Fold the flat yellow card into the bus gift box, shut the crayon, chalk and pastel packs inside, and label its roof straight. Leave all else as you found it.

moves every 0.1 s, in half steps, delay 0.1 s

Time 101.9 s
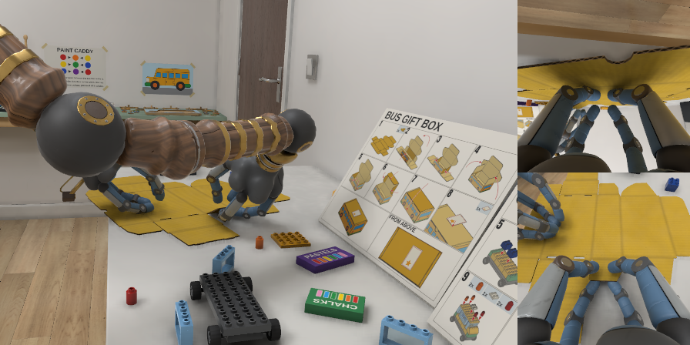C514 R487585522456570556585553500025t500477676i522500676m500522675r478500675e442529411 L442586531570566526431554549028t500523678i522501678m500476679r476500679e341529601

R498494514495492507500t500505498i492500496m500492497r508500496 Li545505510
R499494516489488508500t500504499i494500498m500494498r506500498
R505498518479480511500t500506497i491501495m501491495r510500495 Li546505510
R507498519475478513500t500507495i489502493m501488492r513500492
R507498519477480512500t500507495i489503493m501488492r514500491 Lt500525509
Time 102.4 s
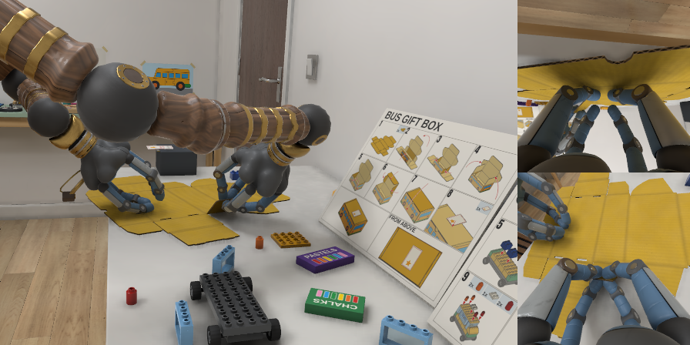C514 R488584525443571540579561503006t500485672i510497670m498511670r487500671e450520425 L442586531570566527431553549028t500523678i522501678m500476679r476500679e341529601

R508498516481482510500t500507496i491504494m502490494
R506496512483486507500 Li546505510
R505496509i490504494 Lt500525508
Rr514501490 Li546506509
R503498501r514501491 Lt500525508i546507509
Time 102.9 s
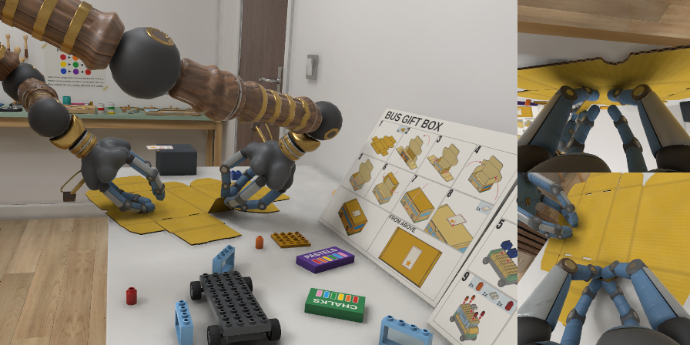C514 R488583527434571524574567504004t500485672i510496669m498509670r487499671e455507450 L442586531570566527431554549028t500523678i523499678m500476679r476500679e341529601

hold
Ri489504493 Li547507509
Rm503491494 Lt500524508
R502498499503500496500 Li547508509
R498494496510498488500
R495492494516498483500
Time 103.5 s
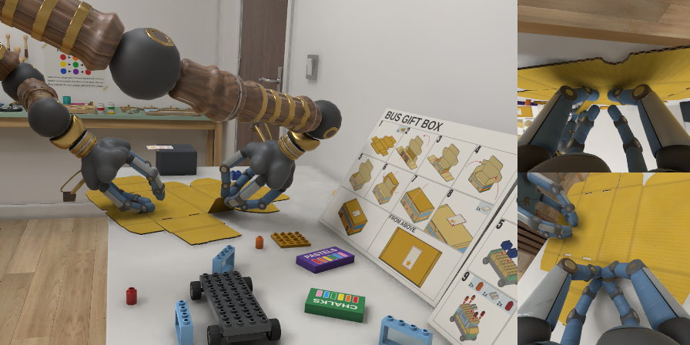C514 R488583527435572524575566505004t500485672i510496670m498509670r487499671e455508448 L442586531570566526431554549028t500523678i524499678m500476679r476500679e341529602

R491490491518498479500i489502492e497530416 Li547509509
R490488489518496479500e493526422
R490490489519496481500
R486488487526494475500
R482486482533492467500 Lt500523508i547510509
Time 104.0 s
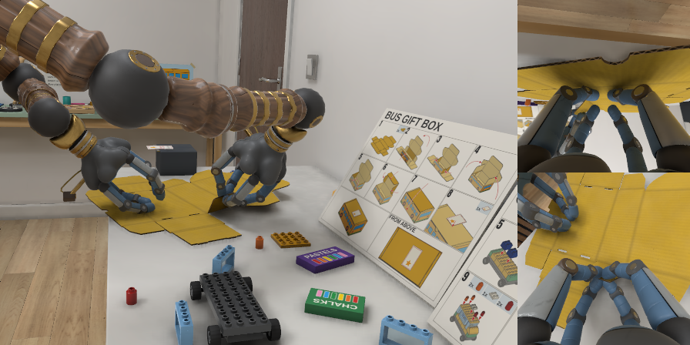C514 R486581526448578534585549517005t500486672i510497670m498510670r488500671e453516426 L442586531570566526431554549028t500523678i524499678m500476679r476500679e340529602

R480484479539490462500e448558401
R481488476548482462500e435564410 Li548510509
R484494474554474461500e422570428 Li548511509
R486500473557470459500i489500493m505489493e417570444
R487500475556468460500i490502494
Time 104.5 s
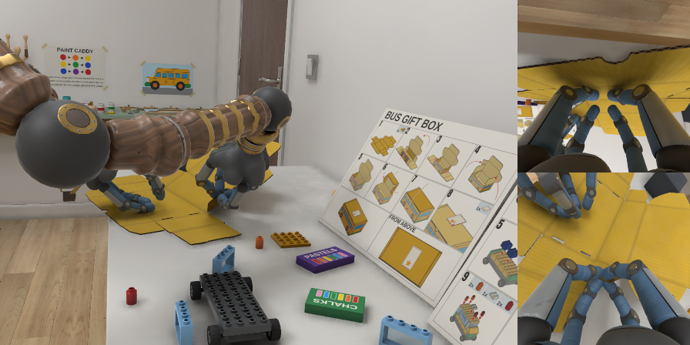C514 R483579522469574560591506540005t500486672i509498669m497511671r488499671e437533401 L442586531570566526431554549028t500523678i524499678m500476679r476500679e340529602

R492502480552462462500
R498502483548458462500 Lt500523507
R502504487544454463500t500510495i488501493m505485491r516501490 Li548512508
R503504489541452463500
R503502492539452457500 Lt500522508i548512509
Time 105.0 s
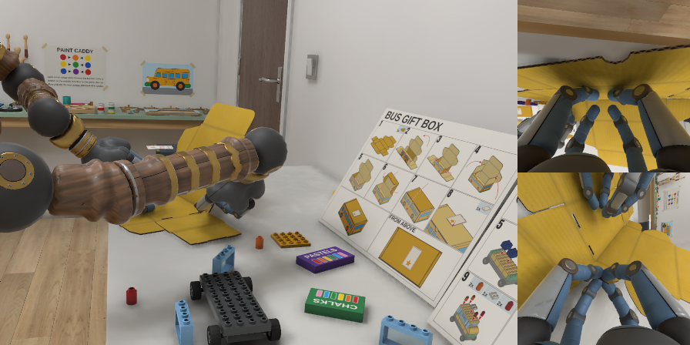C514 R481580518466551579564452560006t500485673i508499669m493512671r487498672e423544398 L442586531570566526431554549028t500523677i524499678m500476679r476500679e340529602

R501500493539454453500t500511494i489501493m508483490r519502489e524486519 Li548512509
R495498494536460447500 Lt500509504i518505506m500502499r502500499
R489494497530464441500t500513493r520503488 Lt500500501i500502500m500507497r507500497
R484492499526464437500e500500496 Lt500499500i496502498
R481492503520462435500e502496490 Lt500501501i496504499m500506497r506500497
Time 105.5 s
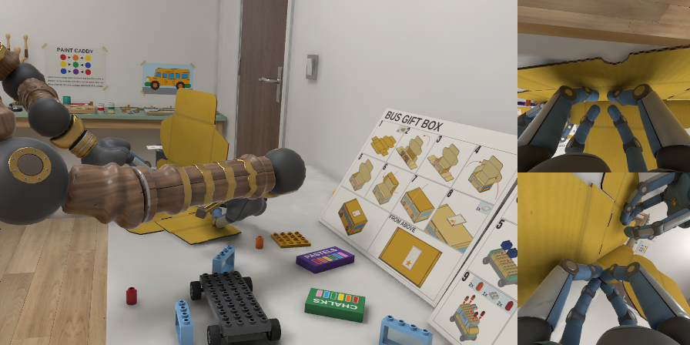C514 R480580516455543578508415552006t500485675i506499669m491510671r486497673e426543402 L442586531570566527431553549023t500520675i522497677m500477678r477500678e341529602

R474496502519468433500e485508485 Li500505501m500502499r502500499
R469502501521474433500e457526478 Lt500508505i503505502m500499500r499500500
R462506497523480432500e429544476
R459510494526486432500e407554481 Li505505503m500498501r498500501
R466506500519492454500 Lt500510506
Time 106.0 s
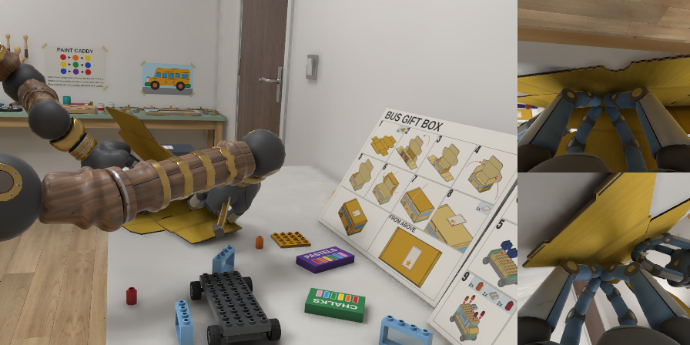C514 R476580514466554577443423528005t500485675i506498670m491509671r486496673e417548396 L442588530569567527430553549012t500513671i515495674m500482676r482500676e341530601

R479502507505496484500 Li506505503
R496500513489500522500
R510496519477506555500 Li507504504m500499501r499500501
R518494522472514571500
R518494518471522574500e573456532 Lt500510506
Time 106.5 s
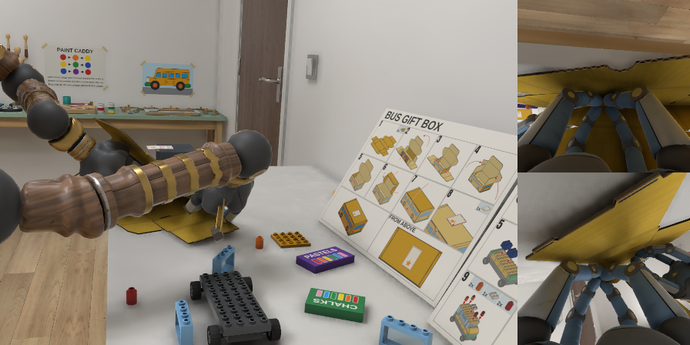C514 R475580514466553577443423528004t500485675i507498670m492509671r487496673e417549397 L441588530569567527430553549013t500514672i514496673m500480677r480500677e340530601

R515498512474530572500e544472524 Lm500499500r499500500
R511502508478536570500e518490518 Li508504504m500499500r499500500
R510504506475536565500 Lm500498500r498500500
R510504506472530558500 Lt500510506
R510502506470524552500
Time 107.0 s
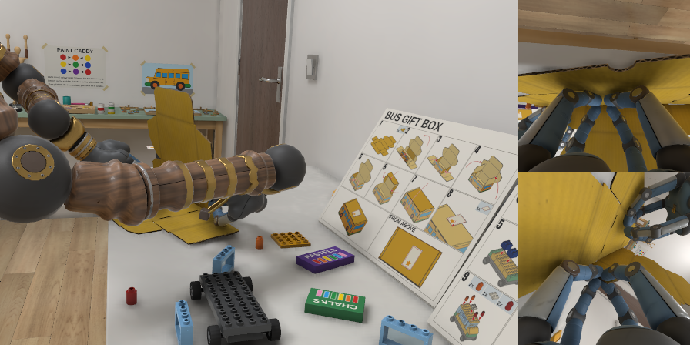C514 R480580517454544577512417554004t500486675i507499670m493510671r487497674e427542402 L441588530569567526430553549015t500514672i515496674m500479677r479500677e340530601

R510500506472520546500t500512492i488501492m504484490 Lt500509506i507504504m500501500r501500500
R506500503480514531500t500508494i493501495m504489493r514503490e522484507 Li506503503
Rt500495500i508501503m504505501r498503499
Rt500484503i524501508m504521506r482503504 Li507504503
R499498498500500500500t500483504i527501509m504524507r479503506 Li508504504m500499500r499500500
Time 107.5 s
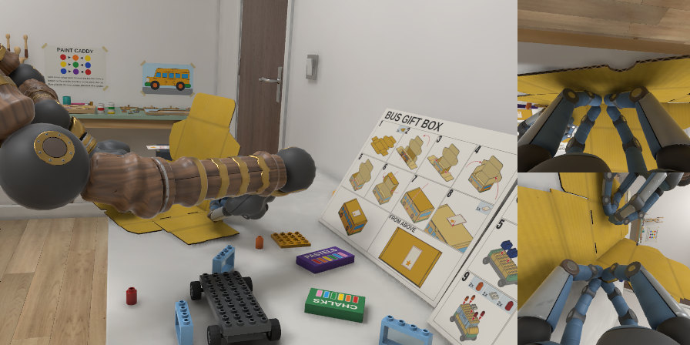C514 R482580518451543576547440565006t500485675i508499670m493511672r486498674e432539404 L441588530569567526430553549015t500514673i514496674m500479677r479500677e341530601

Rt500481504i522500506m505523506r482501505
Rt500492502i510500502m504512503 Lt500510505m500498501r498500501
Rm504506501 Li509503505
hold
R510490484m502501500
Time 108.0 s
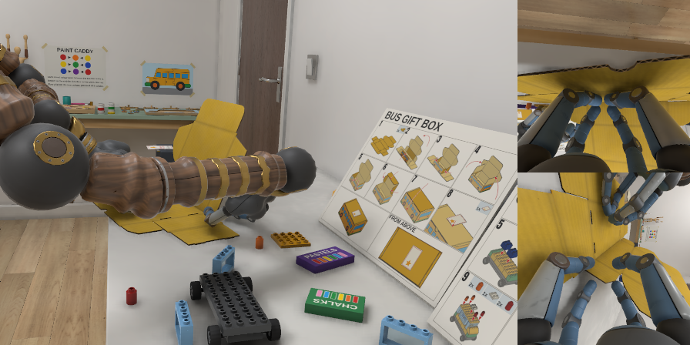C514 R482580517451543576547440565053t500464679i535500679m499537679r466500679e432539404 L441588530569567526430553549017t500514673i514497674m500478678r477500678e341530601

R523476461m502500500 Li509503504m500499500r499500500
R523476463m500498500
R511488483
R503498496m499498500
Li510503504
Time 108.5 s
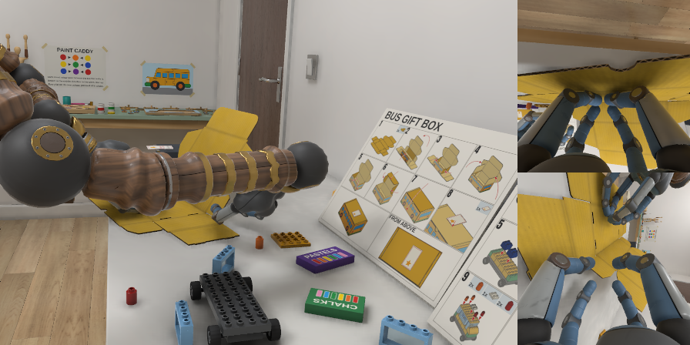C514 R486576511451543576547440565052t500464679i535500679m501536679r465500679e433537402 L441588530569567526430553549018t500515673i514497674m500477678r477500678e340530601

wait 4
Li509503504
hold
hold
R482500496487510493500t500505500i496500500m500495500r504500500 L502504504
R466498491476520485500t500511500i491500500m500490500r510500500e454522443 L502494504
R453494488472524481500t500513500i488500500m500487500r512500500 L498478501501498497500
R452496489469526480500t500503498i496500498m500495498r504500498 L495460496499496498500i505501503m500501500r501500500
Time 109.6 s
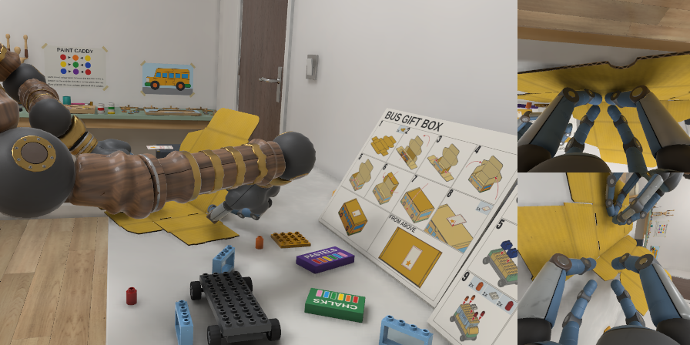C514 R483577510459552575549443566042t500469679i532500679m500531679r468500679e428540395 L442587531569568526430553549022t500518675i517499675m500476678r476500678e341529602

R452504498473522483500t500510495i486500494m500485493r514500493 L487458480488488499500t500497499i494501498m500510497r510500497
R460514510481514490500t500502500i496500500m500497500r503500500 L473474453472474499500t500488494i483500491m500520490r520500490e495546455
R469526518488508495500t500506499i493500498m500492498r507500498 L462490432462462497500t500497501i498500501m500502501r502500501e484570431
R480536522t500509495i487500493m500486493r513500493 L457498423459458499500t500502502i506500503m500494503r494500503
R486538516t500499501i502500502m500503502r498500502 L457502421456456498500t500500501i498500499m500502499r502499499
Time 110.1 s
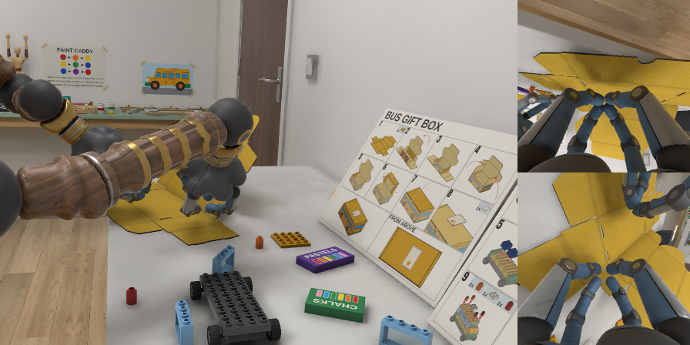C514 R473581510481572567554451569020t500480678i520500677m500519677r480500677e417546388 L437580521565572525424560524008t500516675i513500674m500488674r488501673e339538593

R490540507t500500501i500500501m500500501r500500501 L456504424456456498500t500501501i503500502m500496502r496500502
R496528502t500502500i496500499m500496498r503500499 L464510440465466498500t500497499i496500499m500504499r504500499
R498514501t500493504i505500503m500505503r494499504 L480526465479482499500t500494497i491500496m500509496r509500496e474528464
R499510503t500489506i506500503m500507503r490497505 L491530487491492500500t500491495i486500492m500514492r514500492e486512491
Rt500486507r487497507e506496499 L496516497t500503502i506500503m500494503r494500503
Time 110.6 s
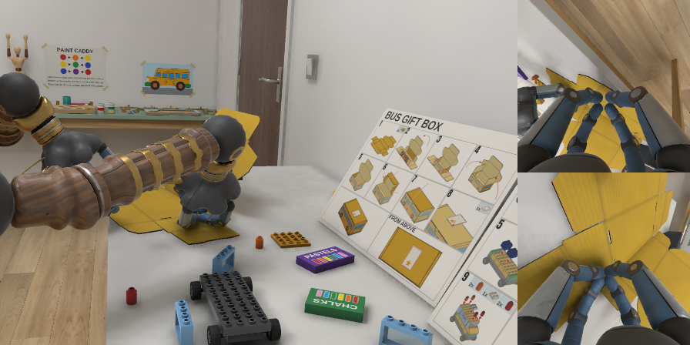C514 R471588512481572567554451569006t500488674i514500675m501514675r487502674e414548390 L427583503557580519424560477010t500516676i514500676m500486676r486500676e329556572

Rt500484507r486497507 L498504501499500498500t500506504
Rt500483509r484497508
Rt500482509r482497508
R498512501t500480509r481497508 Li501500501
Rt500479509r479497508
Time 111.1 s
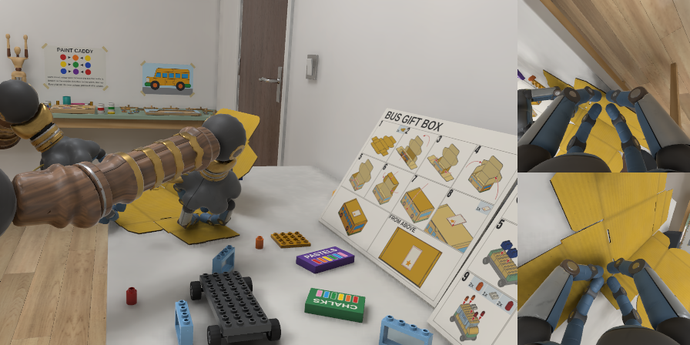C514 R472588512481572567554451568016t500486675i522500679m501522679r486501675e415547389 L426585503557580519424561475019t500520679i520500678m500481678r481500678e328556572

Rt500477509r478497509 L498504501
Rt500476510r477497509 L499514503
Rt500475510r476497509 L505516506
Rt500474510r474497510 L512508510
Rt500473510r474497510 L518502513t500504502
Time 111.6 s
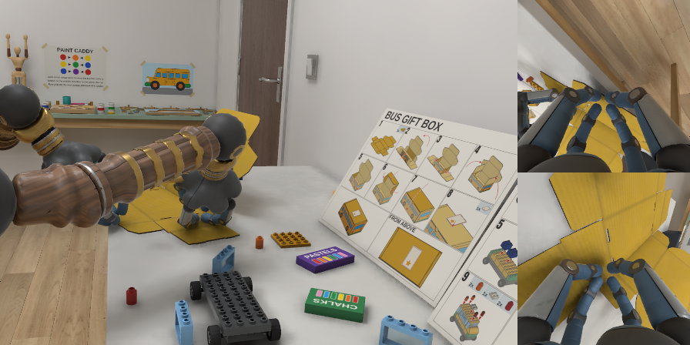C514 R472587513481572567554450568018t500484676i522500679m501522679r484500676e415547389 L427588504558580519424561475016t500516677i520500679m500481679r481500678e328556572

Rt500473510r473497510 L521502514
Rt500473510r472497510 L515502512t500506503
Rt500472510r471497510 L511502508t500506503
Rt500472510r471497510 L508504507502500495500t500506503
Rt500473511r471496510 L504504507506500486500
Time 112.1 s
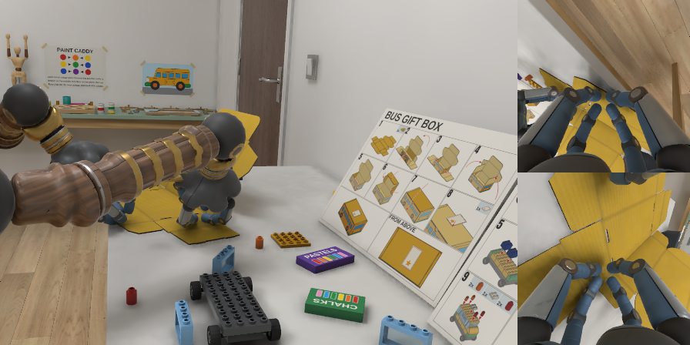C514 R472587513481572567554450568020t500481676i522500679m501522679r482501677e415547389 L430587505557580519424560475018t500518678i520500679m500481679r481500679e329555572

Rt500473510r470496509 L503504505507500483500t500505503
Rt500473510r470496509 Lt500505503
Rt500473510r470496509 L506500508502500495500
Rr469496509 L506492508502498495500t500505503
L505484506504498491500
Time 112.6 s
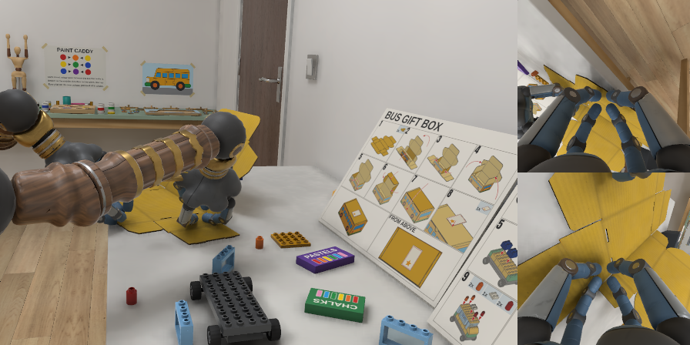C514 R472587513481572567554450568021t500481677i522500679m501522679r480501678e415547389 L430586505564574520429567476021t500521679i520500679m500481679r481500679e327555574

Rr469495509 L503478505505500488500
Rr468495509 L504474507503500489500t500498500
L509468509503500494500t500495498
L515464512t500492497e517490507
L520462517t500489495e520490508
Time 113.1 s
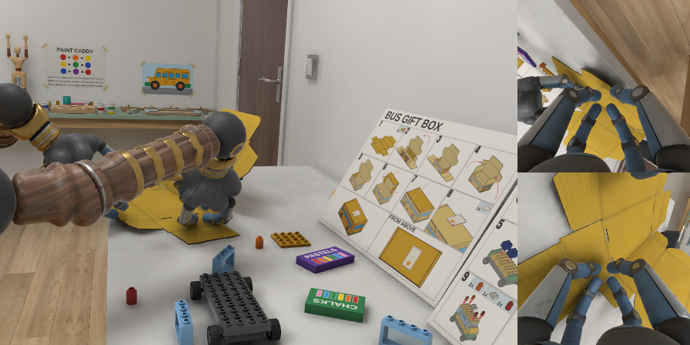C514 R472586513481572567554450568022t500480678i522500679m501522679r480501678e415547389 L431579506568570522433571478029t500529683i520500679m500481679r481500679e327555575

Rr468494509 L525464518e519492506
L527466517t500498499e519492506
Rr467494510 L532468522e519488506
L536474526t500501500e518488509
Rt500474509 L539484527e517488511
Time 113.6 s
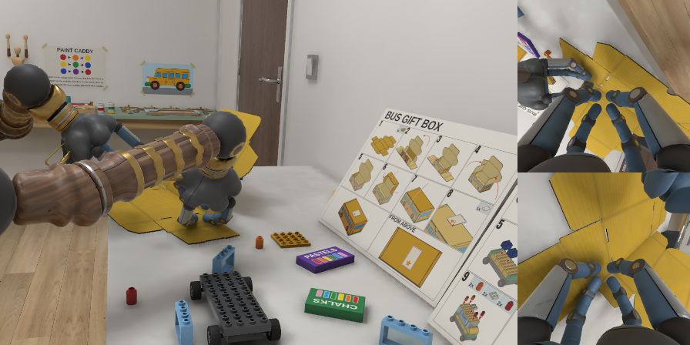C514 R472586513481572567554450568022t500480678i522500679m501522679r479501678e415547389 L439570512568570523434572478019t500519679i520500679m500481679r481500679e333552576

L542492528e515488512
Rr466494510 L542500528e511488512
L539512527e506490511
Rr466493510 L535522524e502494508
L532528522e499498507
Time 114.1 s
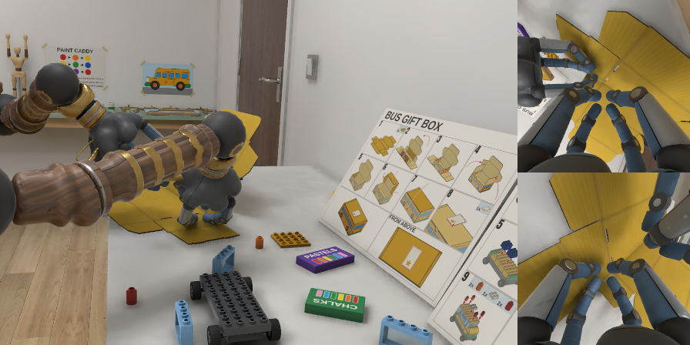C514 R472586513481572567554450568022t500480678i522500679m501522679r479501678e415547389 L450571519568569523434572478020t500520679i520500679m500481679r481500679e337549579

L529532521e498498505
Rt500475508r465493509 L529536521e498498505
L522530516
L509514509
L490486494
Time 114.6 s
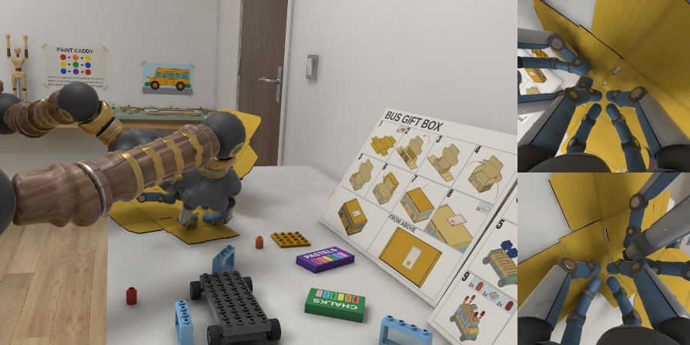C514 R472586513481571567554450568023t500479677i520501678m501522679r479500678e415547389 L458579524568569523434572478020t500520679i519501679m500481679r481500679e337548580

Rt500477509i502499501r464493510 L468458478i502498500
L452448469i501499500e502502495
L448452466e502502495
L448468466e499506489
Rt500477508 L448486466e493512486
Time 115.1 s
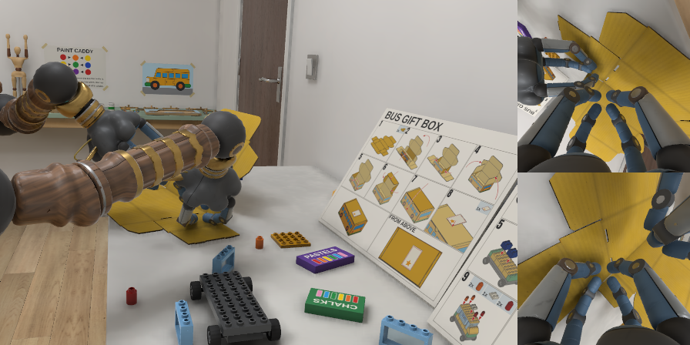C514 R472586513481572567553450568022t500480678i522500679m501522679r479501679e415547389 L447568517569569522434572478020t500520679i520500679m500481679r481500679e336549579

Rr464492509 L452500469e488514486
Rt500478508 L458508472e486512487
Rr463492510 L464506478e488510490
L470498482e494508492
Rr463491510 L476494483e500506491
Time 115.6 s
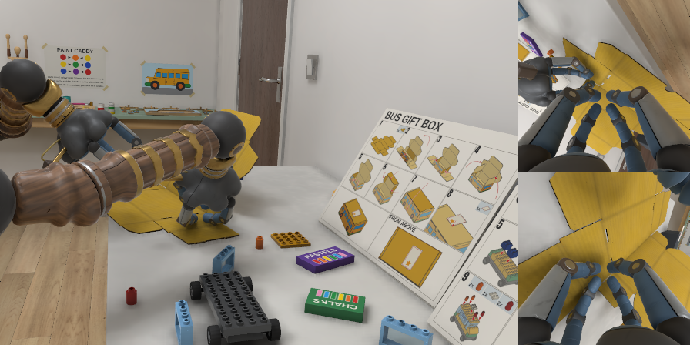C514 R472586513481572567553450568022t500480678i522500679m501522679r479501679e415547389 L435568510569569523434572478020t500520679i520500679m500481679r481500679e333552576

Rt500479508 L479490486
L484492490
Rr462491509 L491496496
hold
hold
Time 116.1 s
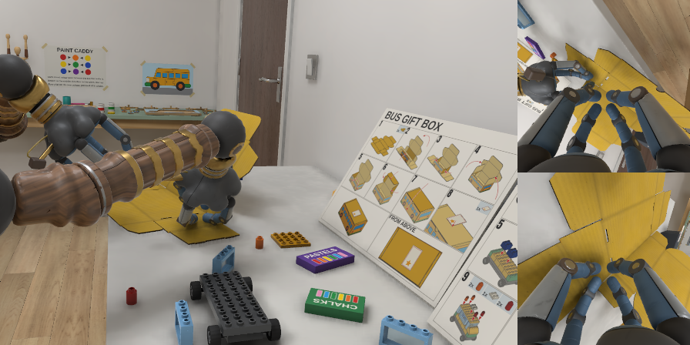C514 R472586513481572567553450568022t500480678i522500679m501522679r479501679e415547389 L431566507568569523434572478020t500520679i520500679m500481679r481500679e333553574

Rt500480508
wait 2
Rr461490510
hold
L500502500
Rt500481508
hold
L500500500
Rr460489509
L496504505t500503500i503500500m500496500r496500500e499494512
Rt500481507 L478526523t500509500i509500500m500491500r491500500e482484543
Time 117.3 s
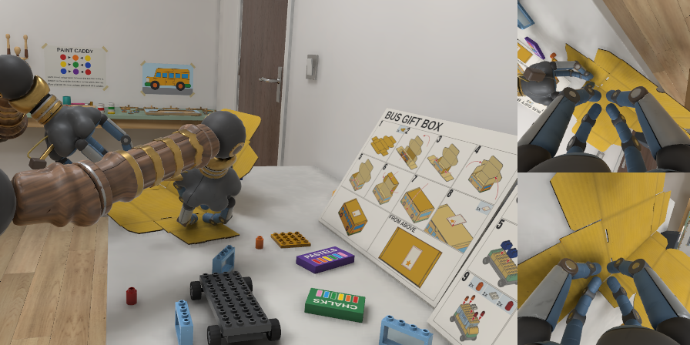C514 R472586513481572567553450568022t500480678i522500679m501522679r479501679e415547389 L432567507568569523434572478020t500520679i520500679m500481679r481500679e333553574

L459550546499502503500t500514500i514500500m500486500r486500500e453482565
L454562554t500517500i517500500m500483500r483500500e439484568
Rr460488509 L458564549e445484558
L473560534499500503500t500506500e460486539
L489554517e476492519
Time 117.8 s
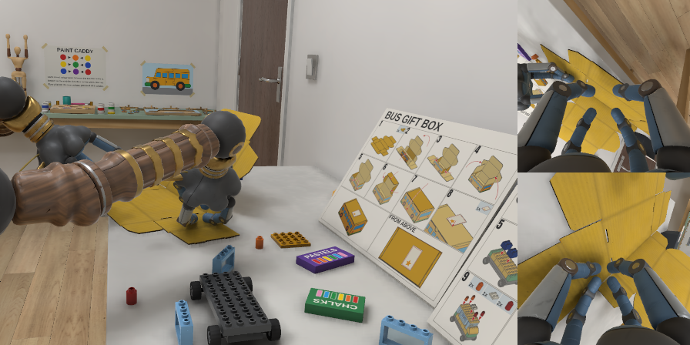C514 R472586513481572567553450568022t500480678i522500679m501522679r479501679e415547389 L422580517568570522434572479055t500538679i536500678m500464678r464500678e321549589

Rr459488509 L506538511
L521518514
L524498515
L513484507
Rt500482507r459487509 L509474500
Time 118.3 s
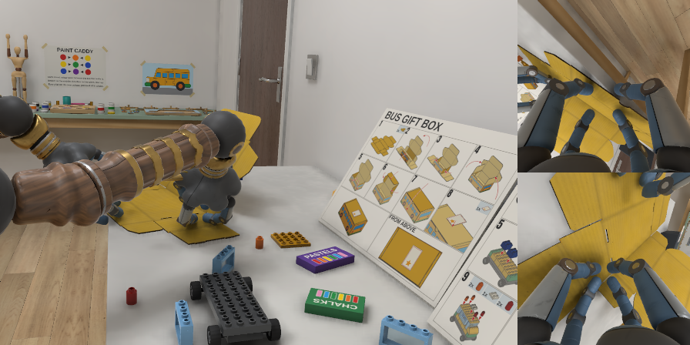C514 R472586513481572567553450568022t500480678i522500679m501522679r479501679e415547389 L424588522567571522433571478060t500541679i539500679m500461678r461500678e319547592

L516472496
L526478480t500494498
L537486458t500490497
Rr459487509 L545492447t500486496e545518447
L549494447t500486496e545516447
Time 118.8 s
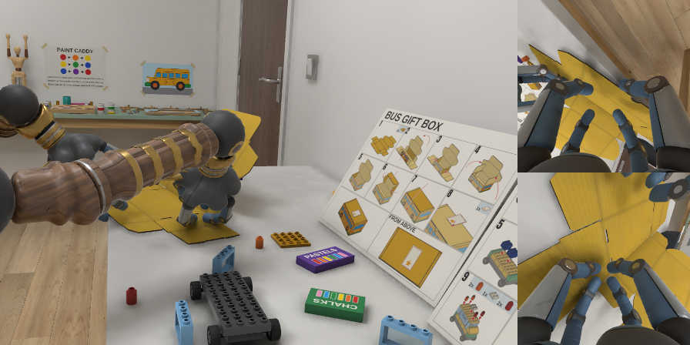C514 R472586513482572567553450568023t500479678i522500679m501522679r478500679e415547389 L427583517566572522431569479071t500552681i539500679m500461678r461500678e324549587

L544488459t500491497i496500500m500504500r504500500e533512460
R498526501t500484507 L534476475t500492497
L529464494t500493497i496500500
Rt500484506r461486509 L529460508t500495498i496500500m500504500r504500500
Rt500484506 L535458520t500497498i496500500m500504500r504500500
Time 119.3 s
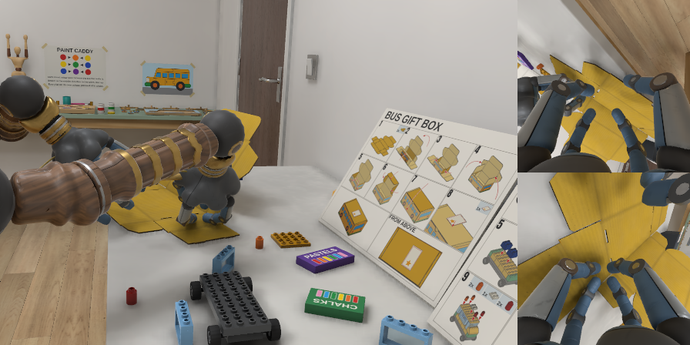C514 R472586513481572567553450568023t500479678i522500679m501522679r477501679e415547389 L433578508565573521430568479078t500562681i536500679m500464678r464500678e333552577

L533462521t500497499i497500499m500503499r503500499
Rt500485506 L536468526t500490498i489500496m500511496r510500496e519484515
Rr461486509 L539482527t500494500i496500500m500504500r504500500e517482516
L540496529t500493501r501500502e511486512
L537506528t500491501i500500502m500500502r500500502e506490511
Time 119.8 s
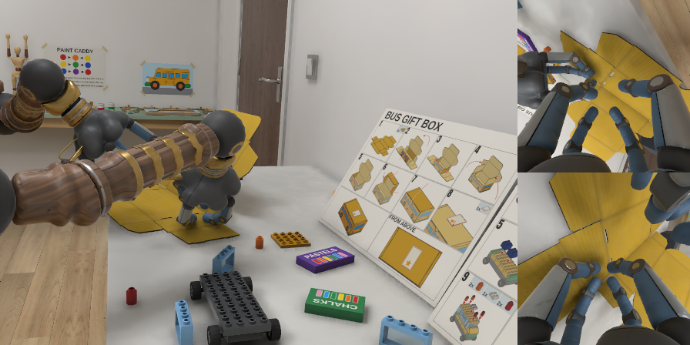C514 R472586513481572567553450568023t500479678i522500679m501522679r478500679e415547389 L444569514567571522433571478056t500548678i527500676m500473676r472500676e338548580

Rt500486506r462486509 L534516525t500489500i493500501m500507501r507500501e501494511
L528524524t500488500i494500501m500509501r510500500
Rr462485509 L525528523t500488500i495500500m500505500r505500500
L523528522t500489501i496500500m500504500r504500500
L521528518t500488500r502500500
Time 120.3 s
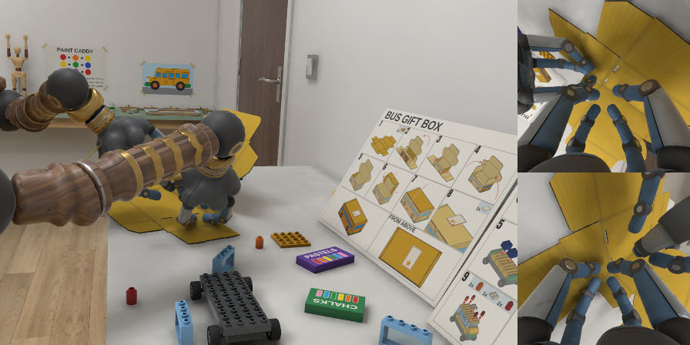C514 R472586513481572567553450568023t500479678i522500679m501522679r478501679e415547389 L453574521567571522433571478036t500534679i523500679m500478679r478500679e338546582

L517530516t500497499i495500498m500506498r505500498
Rr463485509 L511522512t500493495i486500493m500514493r514500493
Rt500487505 Lt500497500i500500501m499500500r501500500
L492488493t500498502i503500502m500496502r497500502e505496504
Rr463484509 L475464479t500502502i509500503m500490503r490500503e510496502
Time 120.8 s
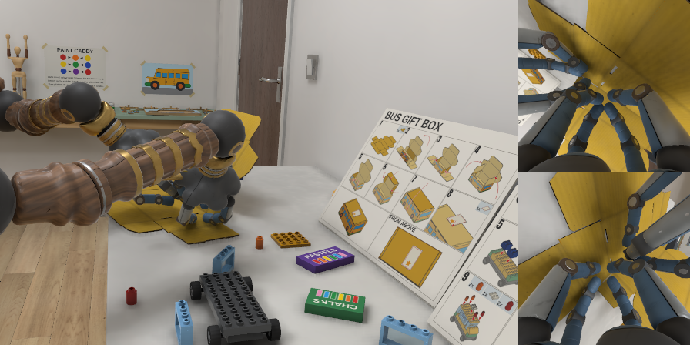C514 R472586513481572567553450568023t500479678i522500679m501522679r478501679e415547389 L457580525568570522433571478015t500522676i513500676m500487675r487500675e337547582

L467452472t500506501i511500501m500489502r488500502e509498495
L465454468t500503500i506500501m500494501r494500501e509500491
Rr464484509 L462468466t500503500i506500500m500495500r495500500e505504488
L455482465t500506500i507500500m500493500r493500500e497510486
Rt500488505 L453500466e488514486
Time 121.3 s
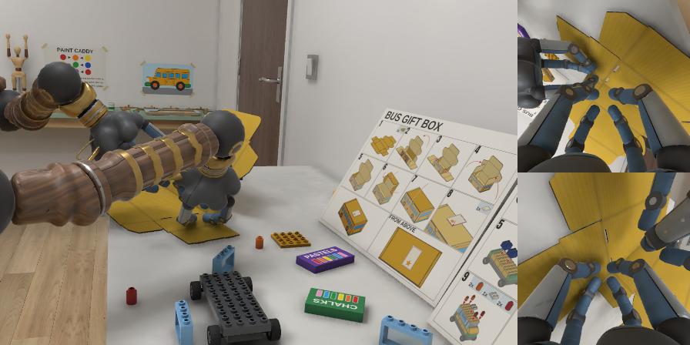C514 R472586513481572567553450568023t500479678i522500679m501522679r478500679e415547389 L448570517568570521433571478032t500526679i525500679m500475679r475500679e339547581

L452516469e482518487
L458526475e480516488
Rr464484508 L468530478e482514491
L473520483e486510491
L474498484e495506491
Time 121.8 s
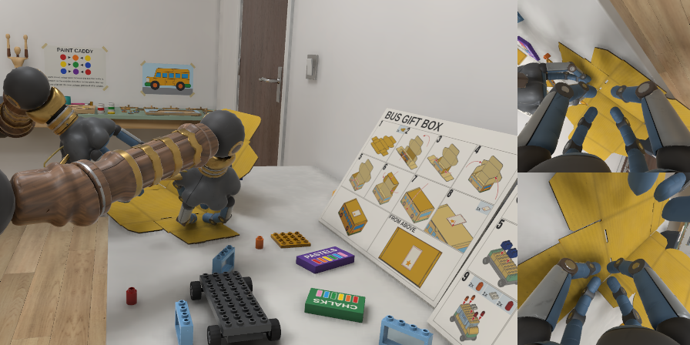C514 R472586513482572567553450568023t500479678i522500679m501522679r478500679e415547389 L436574509568570522433571478044t500532679i531500679m500468679r468500679e334551578

Rr465484508 L476482485e503502492
Rt500489505 L478478484
L484484490
L491494496
Rr465483508
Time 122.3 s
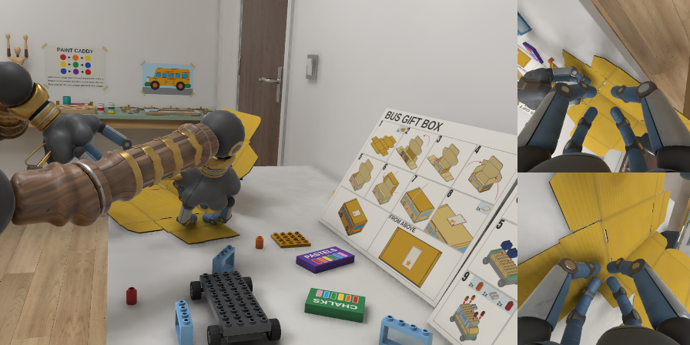C514 R472586513481572567553450568023t500479678i522500679m501522679r478501679e415547389 L430570505568570522433571478044t500532679i532500679m500468679r468500679e333552576

L500500500
hold
Rr466483508
hold
L487514518t500506500i506500500m500494500r494500500e493486531
L466536547t500508500i508500500m500492500r492500500e466478565
L456550563e444478574
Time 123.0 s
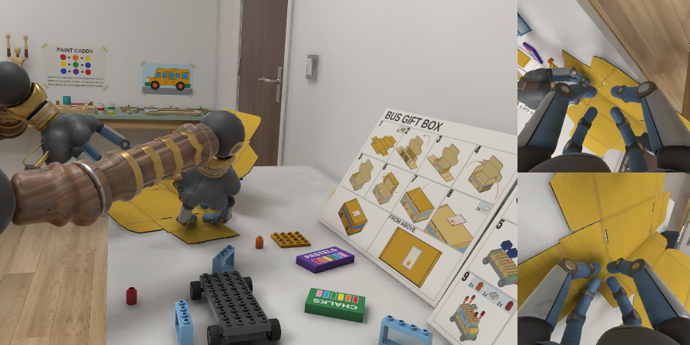C514 R472586513481572567553450568023t500479678i522500679m501522679r478501679e415547389 L429572507568570522433571478046t500533679i532500679m500467679r467500679e333551578

L462552556e445480563
Rt500489504 L474552541e459484542
Rr467482507 L488552524e475492522
L500542513
L512522510
